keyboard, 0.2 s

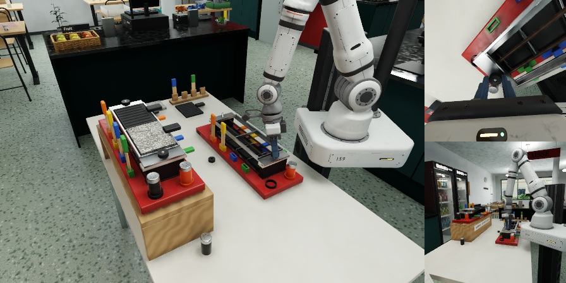R 225 593 815, 18 97 -16, 14 14 98, 27. Base. Camera 719, 0 56 83, 100 0 0

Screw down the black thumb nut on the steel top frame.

> d1 x27
